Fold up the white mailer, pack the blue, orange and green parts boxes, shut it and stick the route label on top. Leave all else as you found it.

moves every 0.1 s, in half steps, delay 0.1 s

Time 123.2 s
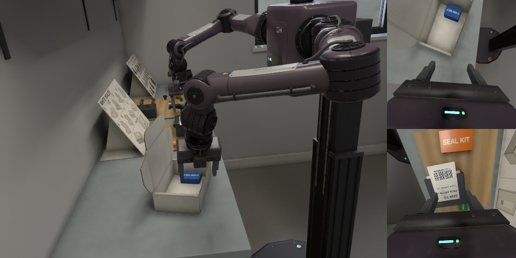C523 R475621609500600499400500502068e538526637 L493613441492591540600505508080e567535386

R467498595
R469496590501496501500
R476498571
R484498551
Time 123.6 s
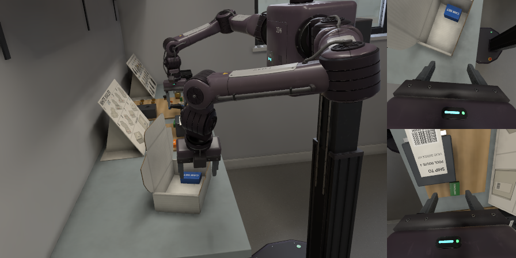C523 R468621630500600499400500499068e538526637 L493613441492591540600505508080e567535386

R492496526
hold
hold
hold
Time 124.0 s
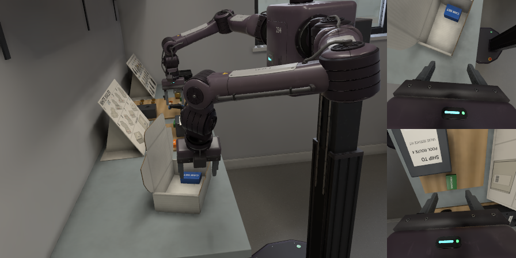C523 R466621635500600500400500498068e536526636 L493613441492591540600505508080e567535386

hold
R503498497
hold
R503498497
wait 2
R501520499500504500500
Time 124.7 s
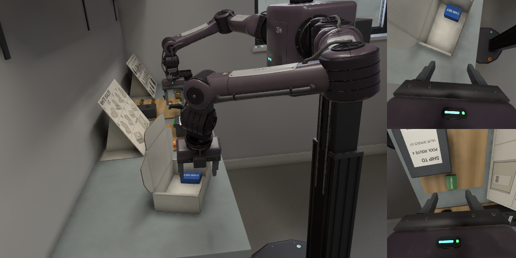C523 R466621634499600500400499499068e536526636 L493613441492591540600505508080e567535386

R499544496500510500500
R499564496500508500500
R499574499
R503570500
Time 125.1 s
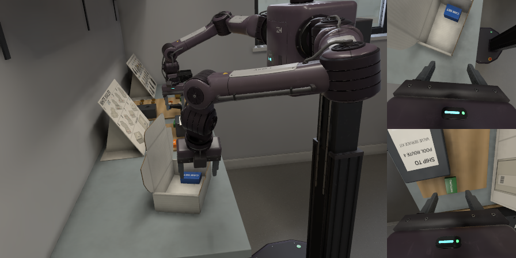C523 R465630634500600500400500503068e533529634 L493613441492591540600505508080e567535386

R503554500e481530488
R503542500e486530489
R504536499
R503528497
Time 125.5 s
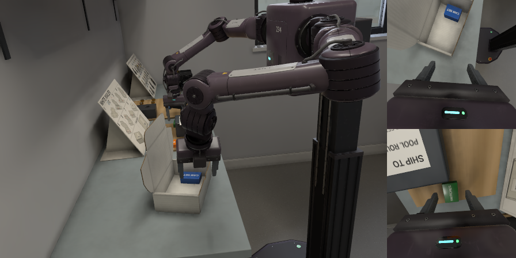C523 R465644634500600500400500503068e529535632 L493613441492591540600505508080e567534386

R501520499
R501510499
R503502500
hold
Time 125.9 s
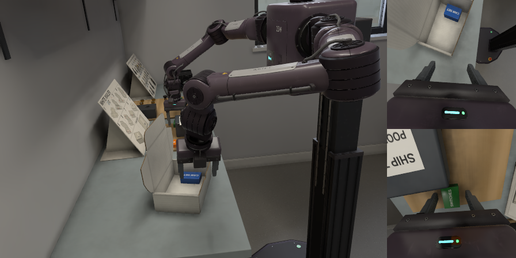C523 R465649634500600500400500503068e528537630 L493613441492591540600505508080e567534386

R503496500500502500460
R501496499500502500460
R501498499500500500460
hold
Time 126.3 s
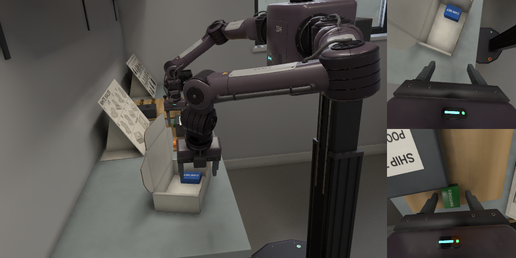C523 R465649634500600500400500504068e528537630 L493613441492591540600505508080e567534386

hold
R504498499500500500473
hold
hold
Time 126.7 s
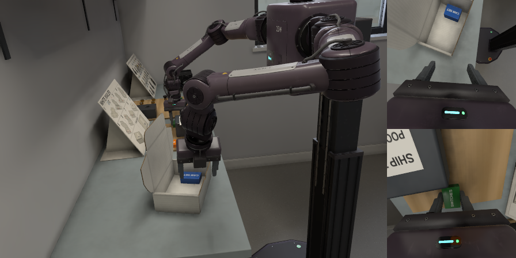C523 R465649634500600500400500504039e527537630 L493613441492591540600505508080e567534386

R501494499
R501480499
R501460499
R503438500
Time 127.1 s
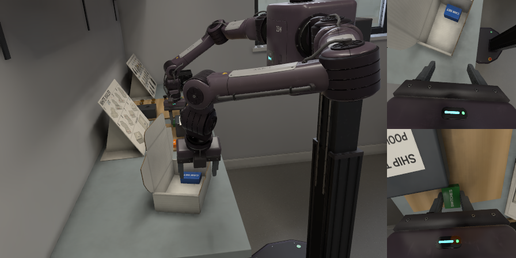C523 R465648634500600500400500504039e528536631 L493613441492591540600505508080e567534386

R504420499
R504416499
R503424500
R501440499
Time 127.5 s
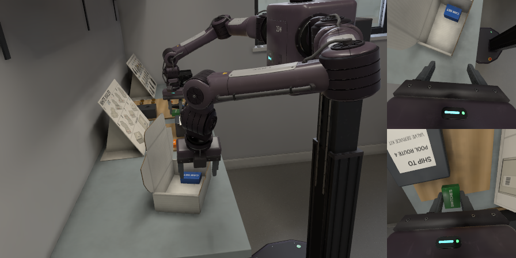C523 R465632634499600500400499504039e534531635 L493613441492591540600505508080e567534386

R503458497
R501476499
hold
hold
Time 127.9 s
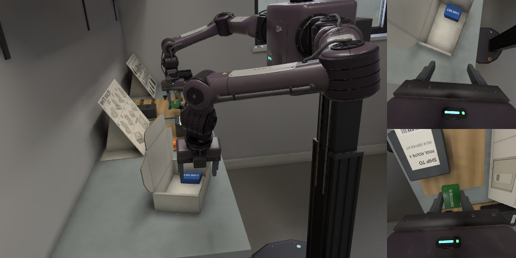C523 R465622634500600500400500504039e536529636 L493613441492591540600505508080e567534386

hold
R511498477
R522498451
R531498427501502501500
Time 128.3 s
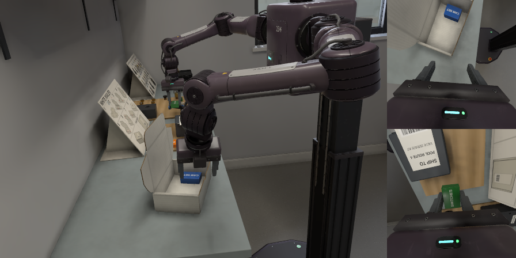C523 R466622632500600500400500504039e536529636 L493613441492591540600505508080e567534386

R536496410500504500500e506496503
R538496403e499494499
R536498402500502500500e490494493
R536498402500504500500e484502493
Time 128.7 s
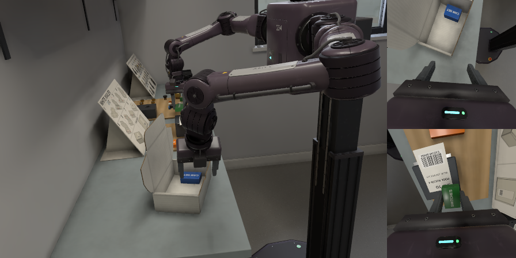C523 R473622614500600500400500506039e539529637 L493613441492591540600505508080e567534386

R536496405e480500489
R539500404499502499500e471496486
R538498403e464496479
R538498403499502499500e459496477
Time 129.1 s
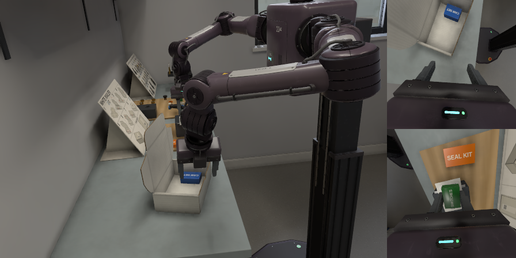C523 R481622592500600501400500508039e535529636 L493613441492591540600505508080e567534386

R536498405500504500500e453498468
R538498403e447494463
R538498406500502500500e444498454
R538496406497504500500e445500450
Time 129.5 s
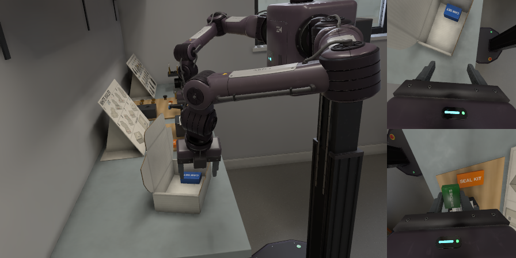C523 R489622570500600501401500510039e525528629 L493613441492591540600505508080e567534386

R539498404e442502439
R538498403500502500500e436492428
R535498403500502500500e438482418
R528498402499504499500e443486409
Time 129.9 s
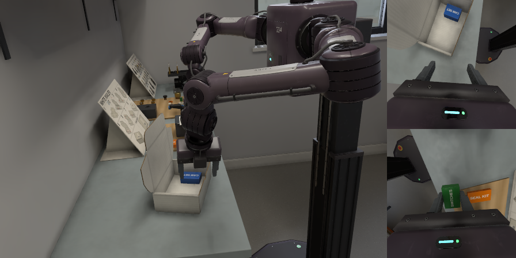C523 R497622549500600501401500512039e512527616 L493613441492591540600505508080e567534386

R522500402
R511500399499502501500
R501498401499504501500e467486393
R487498404500504500500e475480393
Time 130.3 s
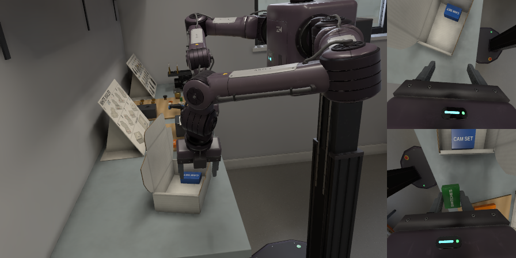C523 R501622526500600500401500515039e501526594 L493613441492591540600505508080e567534386

R475498404500504500500e484496398
R468500406
R461502410499502501500
R460500414499504501500
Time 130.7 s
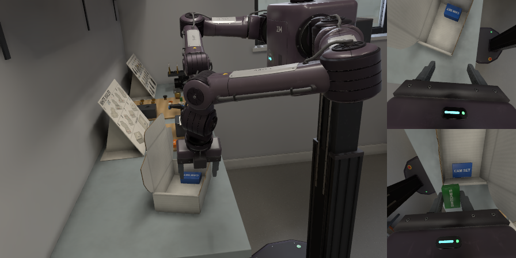C523 R496622504500600501402500518039e497524572 L493613441492591540600505508080e567534386

R463500420
R470500436499502501500
R479498455
R490498479
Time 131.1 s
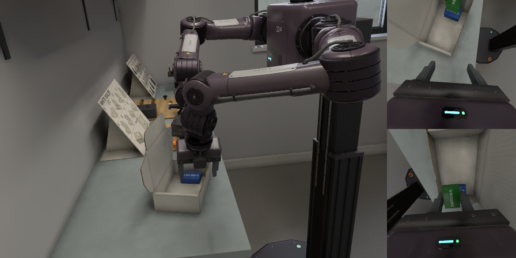C523 R488623486500600501402500520039e498527554 L493613441492591540600505508080e567534386

hold
hold
hold
R501498501
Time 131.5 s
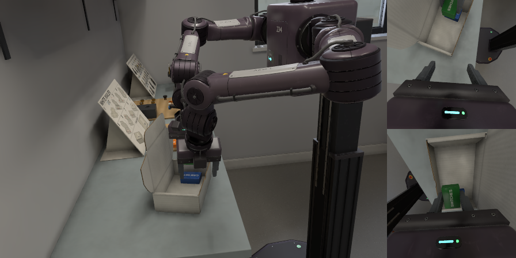C523 R486622483500600500402500520039e499527551 L493613441492591540600505508080e567534386

hold
R503512503
R503534503e503518489
R503556503500502500500e504528482
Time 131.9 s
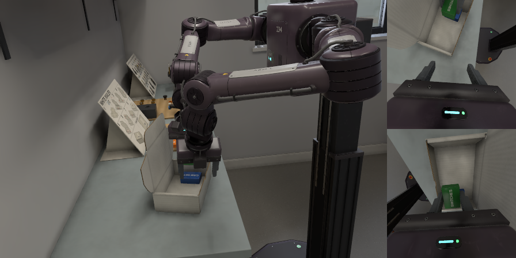C523 R486624483500600500402500520039e499528551 L493613441492591540600505508080e567534386

R500570503
R501574501
R503570503499500501500
R503558503
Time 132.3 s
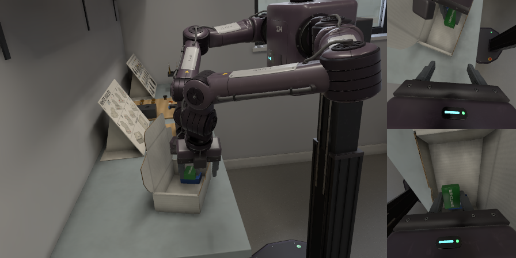C523 R486639483500600501402500521039e500536547 L493613441492591540600505508080e567534386

R501542504
R501528504
R503522503
R503514503
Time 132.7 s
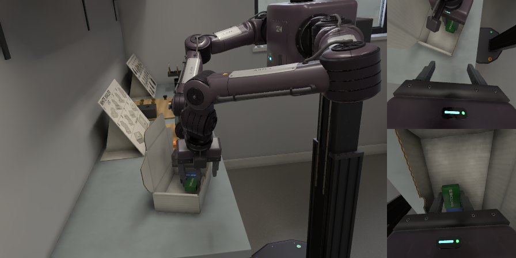C523 R486649483500600500402500521039e501542546 L493613441492591540600505508080e567534386

R501504501
R501502501500500500512
hold
hold
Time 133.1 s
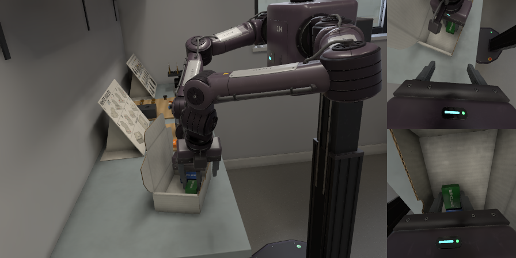C523 R486651483500600500402500521039e502544545 L493613441492591540600505508080e567534386

hold
hold
hold
hold
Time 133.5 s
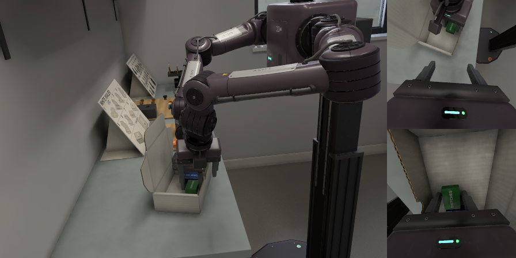C523 R486652483500600500402500521051e502544545 L493613441492591540600505508080e567534386

hold
hold
hold
R501498504
R502498507
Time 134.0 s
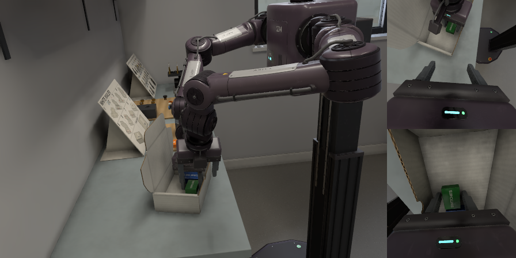C523 R486651483500600500402500521051e502544545 L493613441492591540600505508080e567534386

hold
hold
hold
R501478501
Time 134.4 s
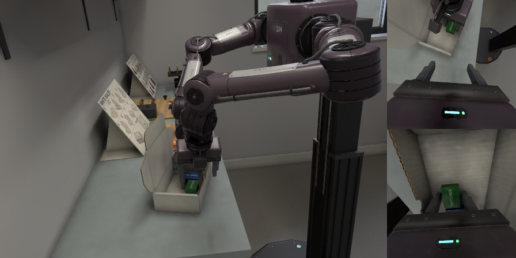C523 R486651483500600500402500521051e502544546 L493613441492591540600505508080e567534386

R503454503e493472502
R501436504e492458509
R501424504
R503410506500502500500
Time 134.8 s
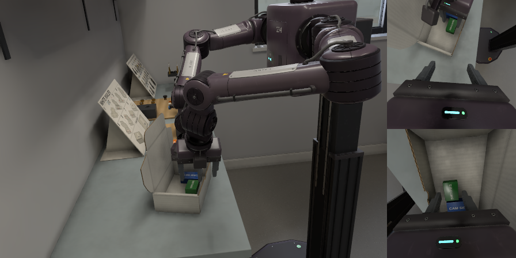C523 R486640483500600500402500521051e500538548 L493613441492591540600505508080e567534386

R507406513500506500506
R518426534500516500500e494456535
R529454556500528500512e493456551
R534480569500534500500e493476560
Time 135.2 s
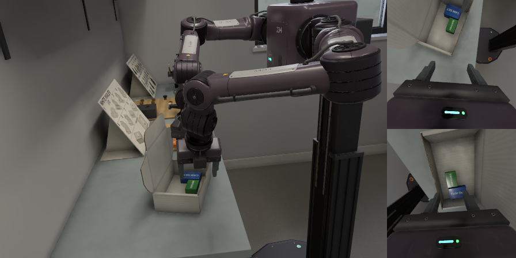C523 R488623488499600500404499529062e498527555 L493613441492591540600505508080e567534386

R534494571500536497507e494498561
R534500571500536497500
R532500570500536500505
R531500572500536500500
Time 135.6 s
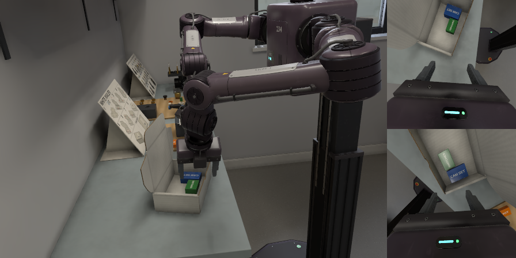C523 R496621504500600500416500555075e497524570 L493613441492591540600505508080e567534386

R527500573500534500505
R517500575500534500500
R507500576500536500503e516496570
R497498581501536499500
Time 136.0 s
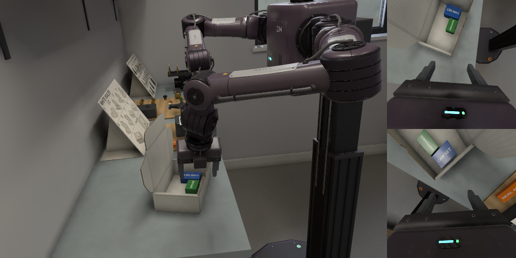C523 R500622520499600500434500576083e499526586 L493613441492591540600505508080e567534386

R485498582501536499500
R468500586500536500500
R456500589500534500500
R447498587500532500500
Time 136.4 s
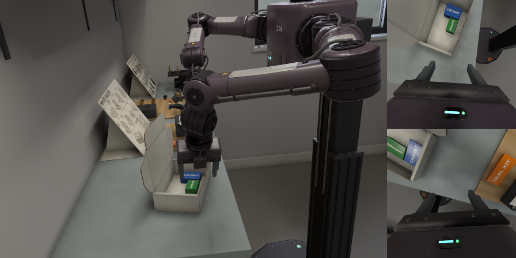C523 R494621538500600500458500591083e505526604 L493613441492591540600505508080e567534386

R441498585500530500500
R437498583500530500500e529496539
R437500583500530500500e525494529
R439498580500530500500
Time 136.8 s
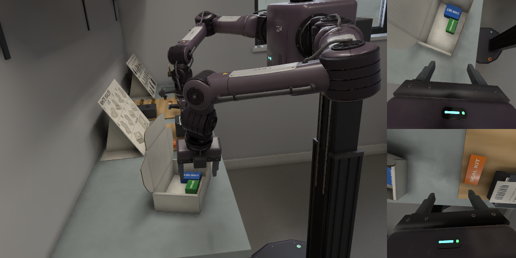C523 R481621557500600500481500598083e513526616 L493613441492591540600505508080e567534386

R443498576501528501500
R454498559501522501500
R470498543500516500500
R485498522
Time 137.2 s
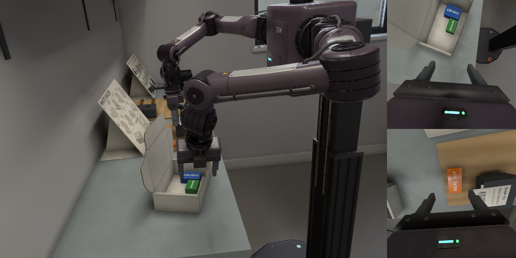C523 R469621572500600500500500600083e517526621 L493613441492591540600505508080e567534386

R497500506501502501500
hold
hold
R503498500
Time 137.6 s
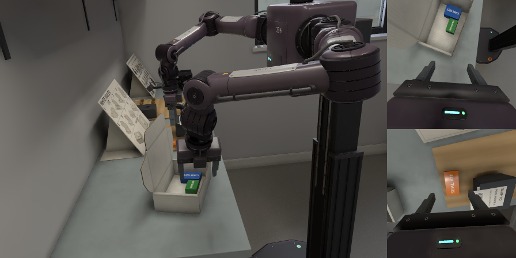C523 R468621573500600500502500600083e517526622 L493613441492591540600505508080e567534386

hold
hold
R501498499
hold
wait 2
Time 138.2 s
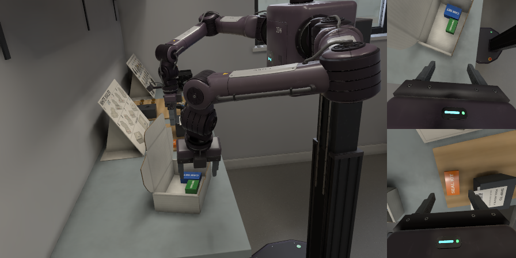C523 R467621573500600500502500600083e517526621 L493613441492591540600505508080e567534386

R500520506
R496546507497500500500
R496566504e486524486
R500576503e480522481
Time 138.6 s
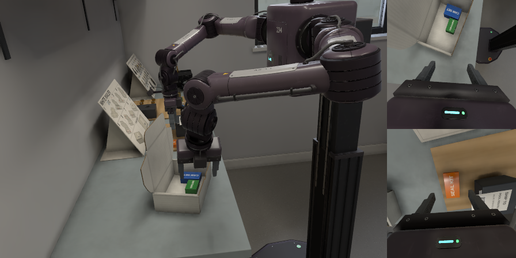C523 R467628574500600499502501600083e517528621 L493613441492591540600505508080e567534386

R503570500e481526479
R503558500
R503544500
R503536500
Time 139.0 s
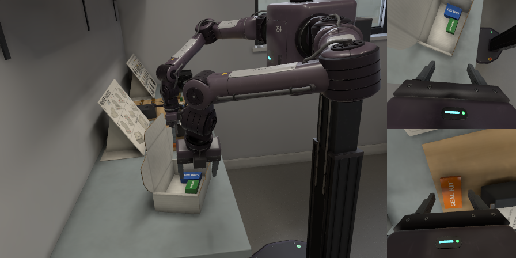C523 R467643574500600499502501600083e514534617 L493613441492591540600505508080e567534386

R501528501
R501522501
R501512501
hold
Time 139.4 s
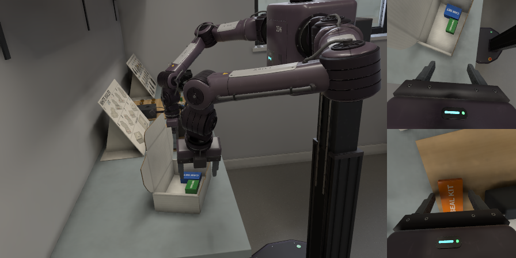C523 R467650574500600499502501600083e513537616 L493613441492591540600505508080e567534386

R503498500
R503498500500500500460
R503498500500500500460
R503498500500500500460
hold
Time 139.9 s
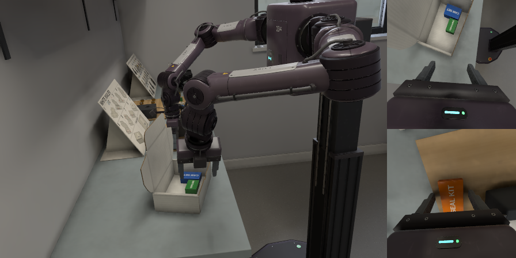C523 R467650574500600499502501600083e512538616 L493613441492591540600505508080e567534386

hold
R501500501500500500474
hold
hold
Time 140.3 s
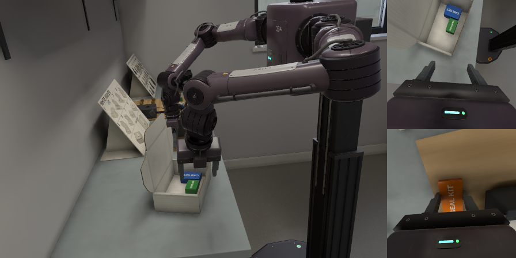C523 R467650574500600499502501600053e512538616 L493613441492591540600505508080e567534386

R501496501
R501480501
R501460501
R503438500
R504422501e507464513
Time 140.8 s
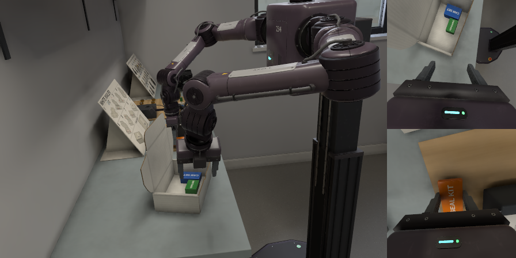C523 R466645574500600499502501600053e513536617 L493613441492591540600505508080e567534386

R503418500e507460510
R503424500
R501440501
R501458501
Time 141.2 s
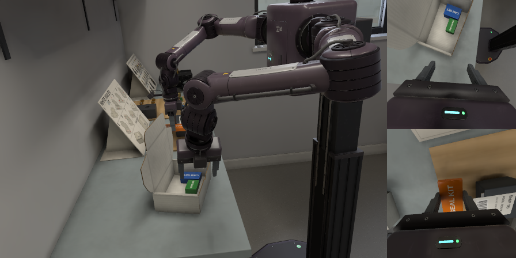C523 R467628574500600499502501600053e516528621 L493613441492591540600505508080e567534386

R503478500
hold
hold
hold
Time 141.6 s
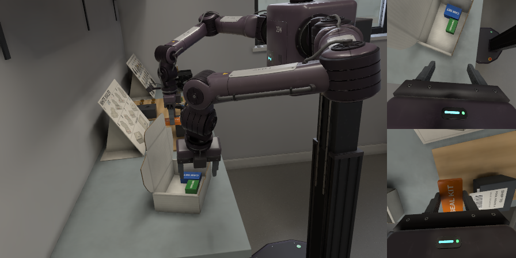C523 R467622574500600499502501600053e517526621 L493613441492591540600505508080e567534386

B499502498
B498510492
B496521485
R504496496 B493531477
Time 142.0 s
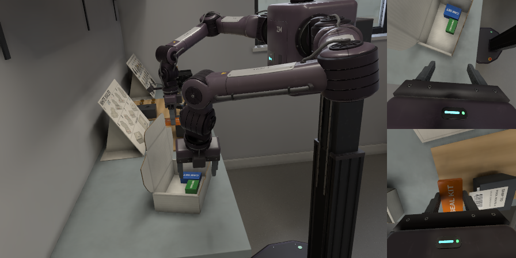C523 R468623574500600499504501600053e519526620 L493613441493591540600505507080e566534385

R505494491501500501500 B491540471
B490548465
B490553461
B489556458
